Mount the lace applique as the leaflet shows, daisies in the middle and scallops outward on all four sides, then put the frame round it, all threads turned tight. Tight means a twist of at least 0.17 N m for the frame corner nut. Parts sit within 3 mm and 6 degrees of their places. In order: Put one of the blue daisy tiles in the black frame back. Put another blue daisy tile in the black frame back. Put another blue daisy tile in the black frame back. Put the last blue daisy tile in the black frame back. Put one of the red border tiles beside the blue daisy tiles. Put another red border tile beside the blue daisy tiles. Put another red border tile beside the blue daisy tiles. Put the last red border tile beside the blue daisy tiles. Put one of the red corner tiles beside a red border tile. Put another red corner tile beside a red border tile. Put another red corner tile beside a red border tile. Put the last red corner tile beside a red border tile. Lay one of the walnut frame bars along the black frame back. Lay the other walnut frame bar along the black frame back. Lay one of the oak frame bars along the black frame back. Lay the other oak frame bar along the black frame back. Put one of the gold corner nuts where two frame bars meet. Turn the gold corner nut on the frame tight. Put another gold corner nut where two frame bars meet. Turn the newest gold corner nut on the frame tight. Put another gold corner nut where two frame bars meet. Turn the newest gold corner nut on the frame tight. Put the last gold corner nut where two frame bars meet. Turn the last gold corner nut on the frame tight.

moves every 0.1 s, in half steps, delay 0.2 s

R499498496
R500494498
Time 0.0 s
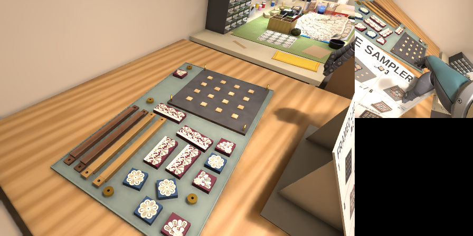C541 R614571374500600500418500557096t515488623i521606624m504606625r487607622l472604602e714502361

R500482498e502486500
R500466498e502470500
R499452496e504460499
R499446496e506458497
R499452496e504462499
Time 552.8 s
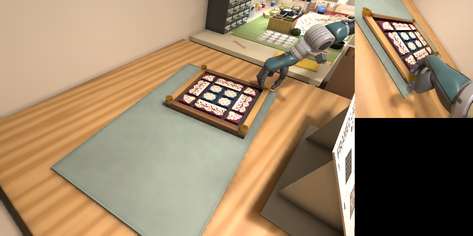C541 R591616432496600500400496508020t515529624i524565625m506564626r490540566l479539560e695547447

hold
Rt500502500i500500499m500498500
Rt501515496i499495497m500492497r500500499l500501499
R502500498500502500500t502525491i498489496m500487494r500500497l500500497
R502500498500504500500t503525491l501500497
R499498496500510500500i498489497m499488495r500500497l501500497
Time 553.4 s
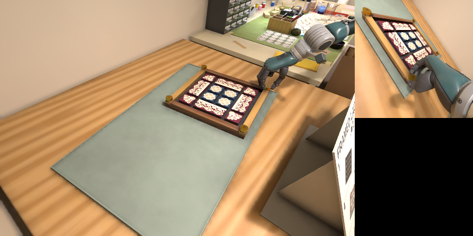C541 R591616432496600500400496509016t515532624i524563625m506563625r490541565l479539558e695547447

R499498496500518500500t503523492r500500497l501501497
R499500496500532500500t504526490i498488496m499486494r500500497
R499500496502546500500t505530487i498486495m500485493r500500497l500500498
R500500498502552500500t507532485i497485494m500483492r500500497l500500498
R500498498500550500500t509532485l500500498
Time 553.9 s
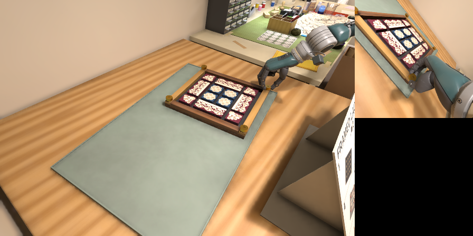C541 R591616432496600501405496532015t511532624i524562625m506563625r490540560l479540554e693549447

R500498498500532500500t511532486r500501498l500501498
R500498498500514500500t513532486i498486495m499482491
hold
Rt515532485m498481491r499501499l500501499
hold
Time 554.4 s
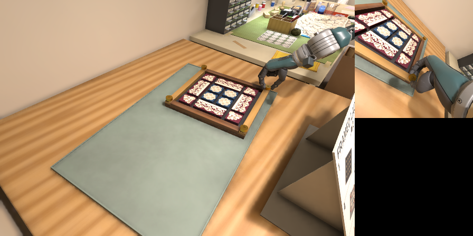C541 R591616432496600502416496553014t508533623i524560624m508563625r491541557l479541551e689551448

Rt516533485r499501499
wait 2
R500498498500512500500t517533485r500501500
R502498498500522500500
R500498498502518500500
R502500500
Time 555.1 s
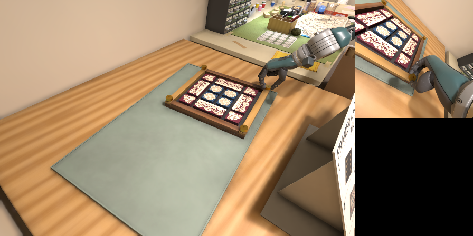C541 R591616432496600502418496557015t511532624i524561625m507564626r490543556l478542551e688552448

Rt504531485m499480490
Rt492513493i498490496m499485493
Rt492513493
Rt492514493
Ri499488496m500487494
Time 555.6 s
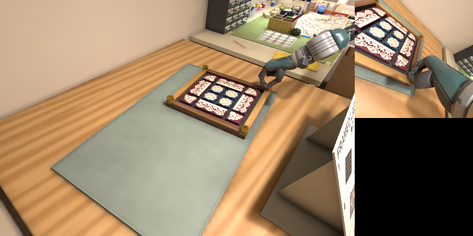C541 R590616432496600503421495562000t527552617i522556623m506556623r490543556l478542551e686552449

Rt493514493i499487495
R505498495t493512495
R505492493t492508497i498487496m499491496
R505484493t492505498i498489496m499492496
R505480493t491503499i499489496m500493497
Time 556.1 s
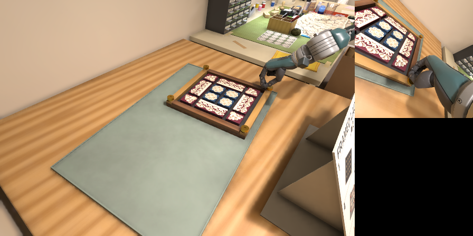C541 R590616432496600503422495562000t527553618i523558625m506553623r490543556l478542551e687552448

R501482492t492502500i500490497m500495498
R499488492t492502500m500498499
Rt492501500m500501501
Rt490489505i500496500m501504504r500497510l501498509
Rt490492505i500494500m501503504
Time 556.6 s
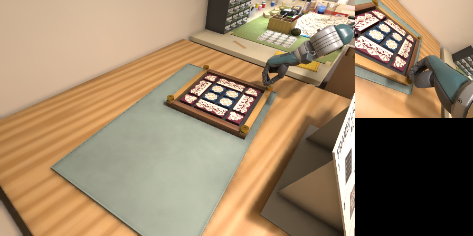C541 R591612432496600503422495562000t525551619i524559626m505547621r490543556l478542551e687551449

R502500498500490500500t493485503i500502499m501511502r500499505l500499504
R508502497500464500500t498485501i500510500m500514501r500500502l500500502
R514504496500438500500t499483500i500514499m500518500
R512502496500426500500i500511500
R504498499500434500500m500506500
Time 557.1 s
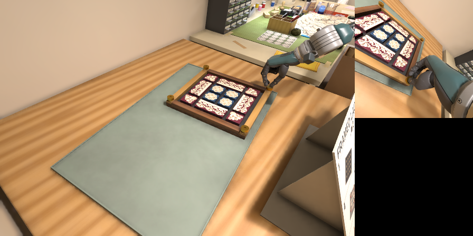C541 R592613432497600502412496547014t515532625i524562626m506561625r490540565l479539559e694549447

R498496500498462502500
Rt500499500
hold
hold
hold
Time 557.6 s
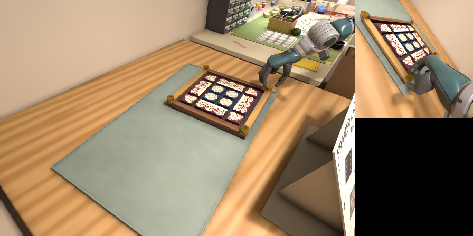C541 R592613432496600500401496511031t515524624i524570625m506570625r490540566l479539560e697547446

hold
R502498498
R504498497
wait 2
R500500498502486500500
R500500498502472500500
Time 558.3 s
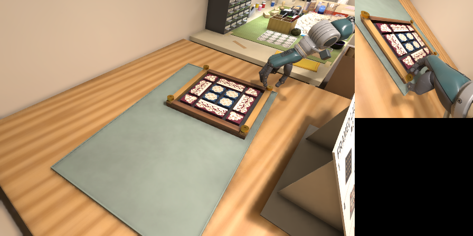C541 R593613432495600500401496511031t515524624i524570625m506570625r490540566l479539560e698546446

R500498498500472500500
R500498498500476500500
R499498496500482500500
R499496496500488500500
R502492498500492500500
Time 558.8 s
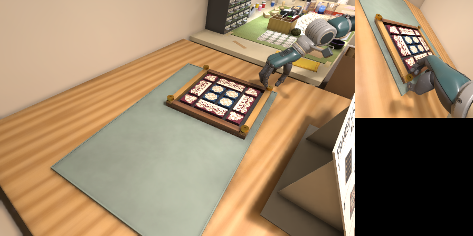C541 R593613432496600500401496490031t515524624i524570625m506570625r490540566l479539560e698546446

R502486498500494500500
R500480498
R499472496
R499462496
R501452496
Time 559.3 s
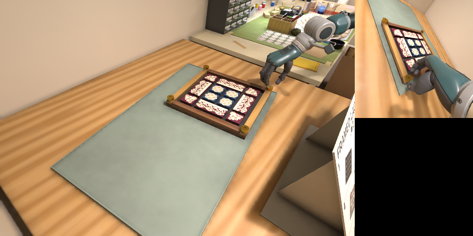C541 R593610432496600499401496485031t515524624i524570625m506570625r490540566l479539560e698545446

R502448498
R500450498
R499464496
R499482496
R500494498
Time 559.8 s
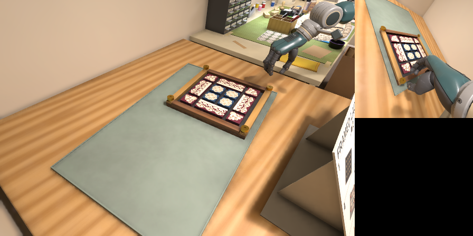C541 R593597432496600500401496485031t515524624i524570625m506570625r490540566l479539560e700543446

R500496498
hold
hold
R501516496500470500500
R501534496500438500500e477504509
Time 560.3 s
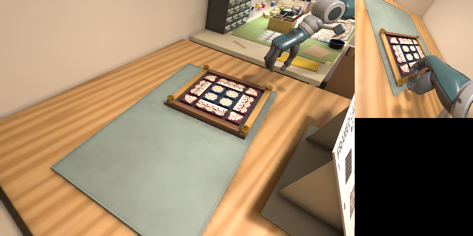C541 R593596432496600499401496485031t515524624i524570625m506570625r490540566l479539560e700543446

R500538498500420500500
R498534498500416502500
R499534496500410502500
R499534496500408500500
R499534496500408500500
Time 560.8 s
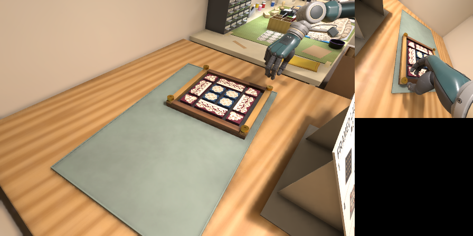C541 R593604432497600497428496431031t515524624i524570625m506570625r490540566l479539560e688546449

R499536496500412500500e414520507
R500526498500440502500
R500514498
R504506497502496500500
hold
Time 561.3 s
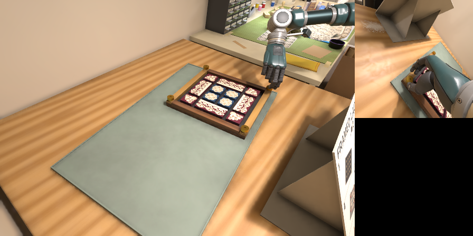C541 R593613431499600495489495401031t515524624i524570625m506570625r490540566l479539560e671551451

hold
hold
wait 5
R498502500
R496504501
R496504501
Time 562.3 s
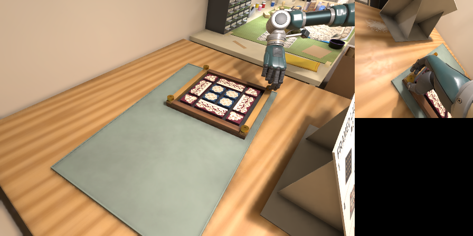C541 R593613431500600496489496401031t515524624i524570625m506570625r490540566l479539560e671551451

hold
hold
hold
R501510496t500505500i500495500m500495500
R501518496
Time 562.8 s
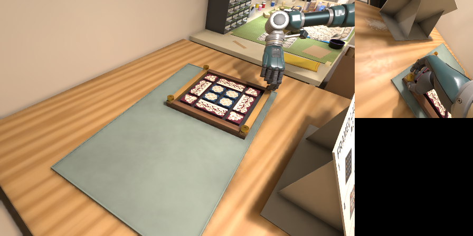C541 R592614432500600496489496401031t515524624i524570625m506570625r490540566l479539560e670552451

R500514498t500505500i500495500m500495500
Rt500504500i500495500m500495500
Rt500504500i500495500m500495500
Rt500504500i499500500m500499500
Rt501512497i499493498m500495498r500500499l500500499
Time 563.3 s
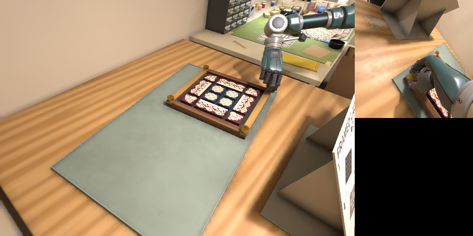C541 R592617432500600496489496401019t515530625i524564626m506563626r490540566l479539560e670553450

Rt502524490i498487495m499489494r500500497l500500497
Rt504533485i497481493m499483492
Rr500500497l501501497
R501498496500502500500i497481493m499483493r500500497
R502498498500504500500r500500497l501501498
R502498498500510500500t505532485r500500497l500500498
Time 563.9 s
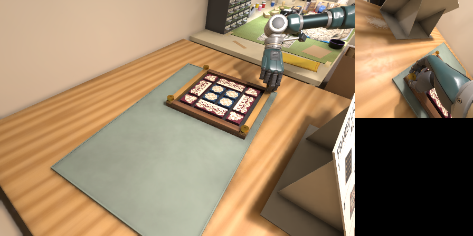C541 R592617432500600496489496401015t515533624i524563625m506562625r490540563l479540556e670553450

R500498498500518500500
R500498498500528500500r500501497l500500498
R500498498502536500500
R500498498502540500500
R500498498500538502500t509532486m500482491r500501499l500501499
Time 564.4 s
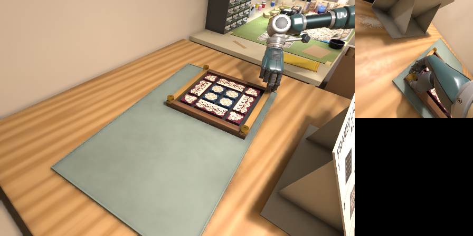C541 R593617432499600495476495403013t512533624i526561625m505562626r490540559l479540553e674553450

R500498498500524502500
Rt512532485r500501499l500501499
hold
hold
Rt514532485r499501499
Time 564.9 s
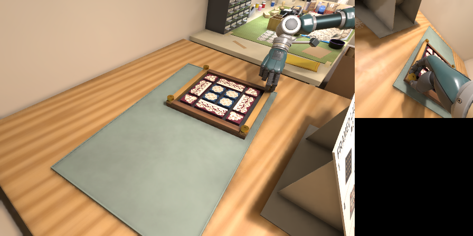C541 R592617432498600496453496412013t510533623i526561625m507562626r490542556l478542551e680552450

hold
hold
R500498498500514500500
R500498498500524500500t515533484i495483493r500501500
R502498498500518500500
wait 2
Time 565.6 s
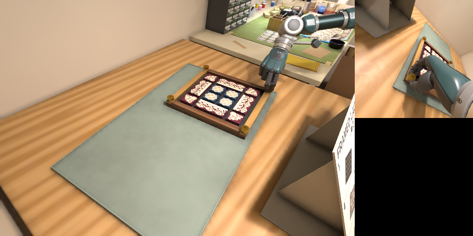C541 R592617432497600496445495417013t511533624i525562625m507562625r490543556l478542551e682551449

R503498496t515532485i496479492m499486493
hold
hold
Ri494478491m500488494
hold
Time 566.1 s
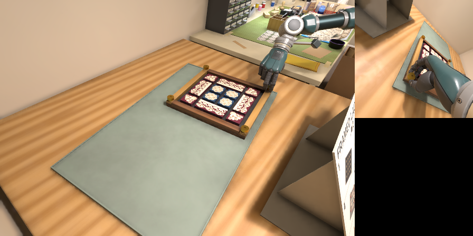C541 R592617432497600496444495417011t513534624i526563626m505558624r490543556l478542551e683551449

hold
Rt515532484m500489494
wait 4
R502498498500500500500
hold
Rt516532484i495476490m500490495
R501498496
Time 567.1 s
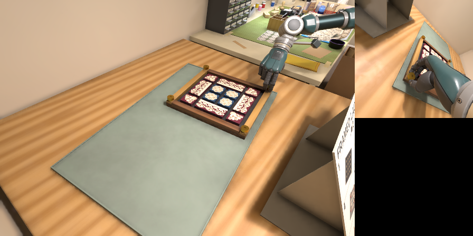C541 R592617432497600496444495417012t514534623i525564626m505557624r490543556l478542551e683551449

R502498498500500500500
hold
Rt514532484i493475489m500492496
hold
R500498498500500500500i497477491
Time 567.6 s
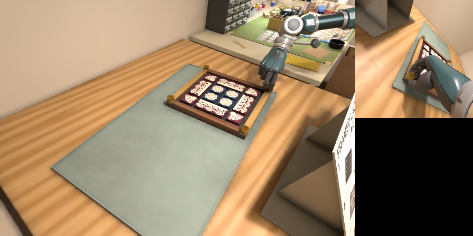C541 R592617432497600496445495417011t515534624i526564626m505556623r490543556l478542551e683551449

Rt498525487i505483494m500494497
Rt492515492
Rt492514493i500491497
Rt494514492m500498500
R505500489500490498500t493506496i499496498m501504502r500499502l501499501
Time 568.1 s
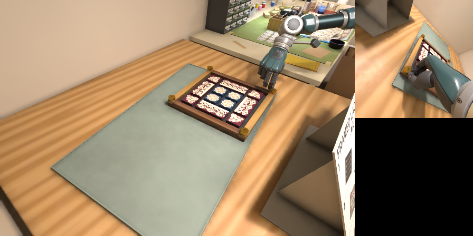C541 R592617433496600496444495417000t528549618i521553623m505545618r490543556l478542551e683551449

R506500487500478498500t491488503i501508502m501516506r500498504l501499504
R504500487500472498500t491473505i502518503m501522506r500498508l500499505
R505500489500472498500t491474505i502520504m501520505r500499505l500499503
R506500487500478498500t494483503i503523504l500500502
R506500485500484498500i504523503r500500502l500500502
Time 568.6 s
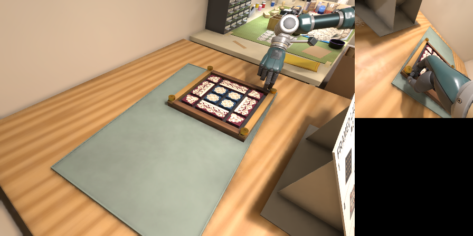C541 R592617433498600496459496409018t519527622i520556623m506566625r490541563l478540556e678552450

R506496483500490498500t498499501i505524503m500501500
R504490487500490500500i505522502r500500502
R505486489500476500500t499501500i506519501l501500501
R505486491500460498500
R501492496500468498500i504504499
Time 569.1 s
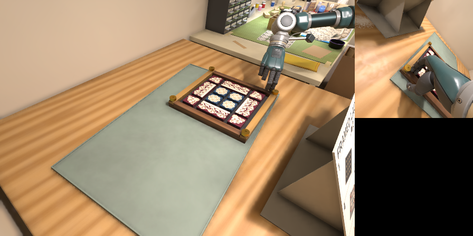C541 R592615432498600496468496405036t516522624i524576626m506570626r490541565l478540558e677552450

R498494498500486500500i498491500l500499501
Rt500501501i496487500
hold
Ri498495500
hold
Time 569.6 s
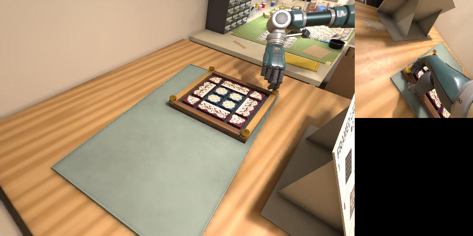C541 R593613432499600496485496401033t515523624i524572626m506570625r490541566l478539559e672553450

R503500494500502500500
R513502474500512500500
R524502454500524500500
R521500463500520500500
R508500483500510500500
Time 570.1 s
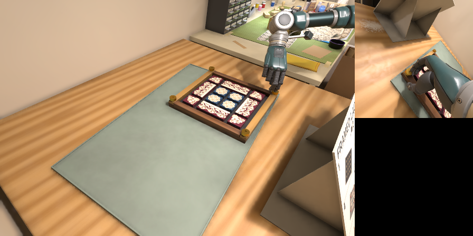C541 R595614427499600496477496403032t515523625i523571626m506570625r490541566l478539559e677553450

Re498496500
R498500498
hold
R504500497t500503500i500496500m500497500
R504508497t500505500i500494500m500495500
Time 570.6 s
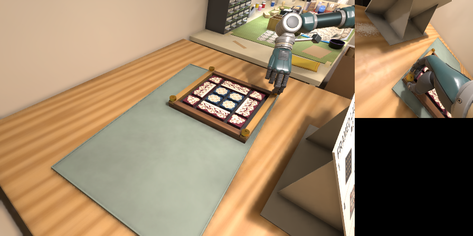C541 R596614425499600496472496404032t515523625i523571626m506570625r490541566l478539559e679552450

R504518497t499505500i500493500m500495500
R502516498t499505500i500493500m500494500
Rt500505500i500498500m500499500
Rt500505499i500500499
Ri500495499m500496499
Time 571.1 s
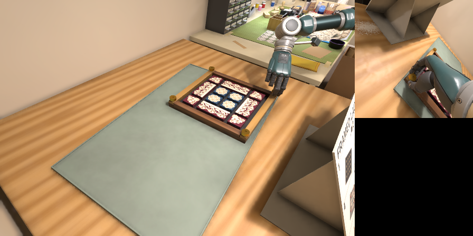C541 R596616425499600496473495404019t515530625i524563626m506566626r490541566l478539559e679553450

Rt502516495i498487497m499488496r500500498l501500499
Rt503528489i497481494m499482493r500500497l501500497
Rt504533485i497481492m499481491r500500497
Rr500500497l501500497
Ri496483493r500500497
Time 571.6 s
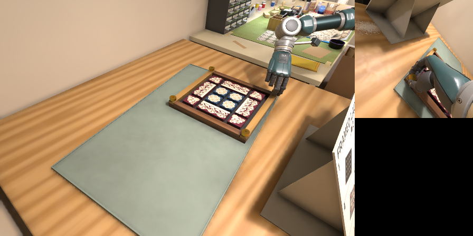C541 R596616425499600496473496404014t514533624i525560626m505564626r490540563l479539557e679553450

R500498498500504500500l500501498
R500498498500510500500r500500497l500500498
R500498498500518500500
R500498498502530500500t506531485r500501497l500501498
R500498500502542500500
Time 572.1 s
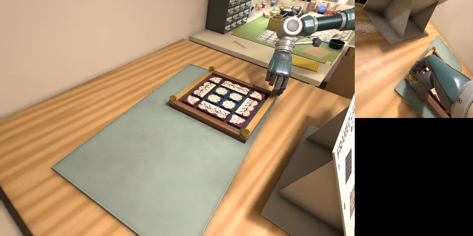C541 R597617425499600495466495406013t513534624i524559625m505565626r490540559l479540553e681552449

R498498500500548502500
R496498501500550502500t509531486m500480491r500501499l500501499
R496498503502550502500t505529486i497487494m500479490
R496498503502548502500
R496498503500534502500t504528487i498490496m500478490r499501499
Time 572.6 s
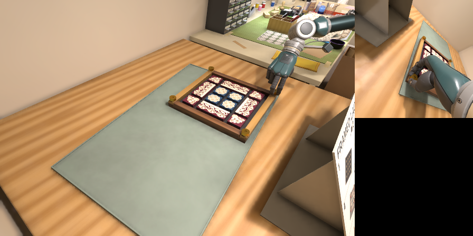C541 R597617425498600496435496424010t516536623i523555624m505566626r490542557l478541552e689551448

hold
R496498503t499523490i499492497m500479490
hold
hold
Rt497525488i498491496m498478490
hold
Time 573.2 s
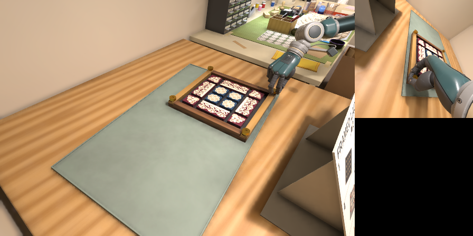C541 R597616425496600497422495438002t520540622i523550622m507564625r489543556l478542551e694549447

hold
R500500498500500500500
Rt497525488m502477489
hold
hold
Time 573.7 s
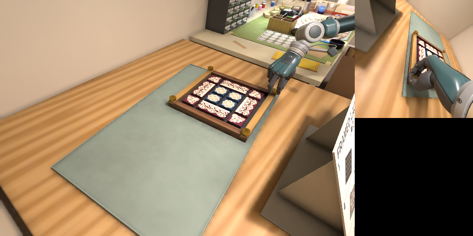C541 R597616424497600496422495438001t518540622i523549622m503563626r489543556l478542551e694549447

R500498498500500500500
Rt496526488i497491496
R500500498
Rt496526488
Rt496525488i499492496
Rt497513494i500496498m500488495
Rt500499500i500502500m500499500
Rt500498500m500501500
Rt499498500i500503501m500501500
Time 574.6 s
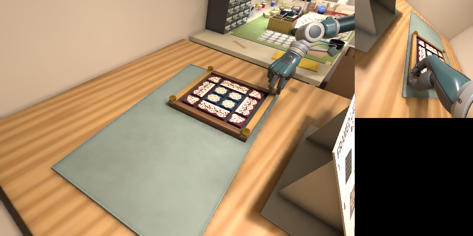C541 R597616424497600496422495438002t517538623i523549623m505563626r489543556l478542551e694549447

Rt499498499i500503500m500502499
Rt499497500i500503500m500502499
Rt498490500i501513501m500508499r500500503l501498502
Rt497485501i501518502m501510499r500499504l501498503
Rt498489501m501506500r501497504l501498504
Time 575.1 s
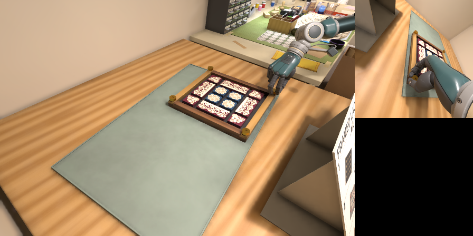C541 R597617424497600496422495438010t518535623i522553623m505566626r489543556l478542551e694549447

Rt499495501i500508501m501500500r500499505l500499505
Rr500499505
Rr500500504l500500503
hold
Rl501500501
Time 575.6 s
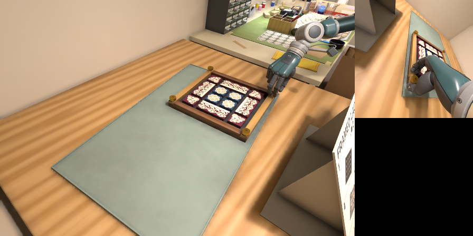C541 R597617424497600496422495438036t515521624i523571625m506573625r490540564l478539558e694549447

Rr500500501
hold
R500496500
R499494504502502500500
R497490504
R498484500
R500484498
R502488498
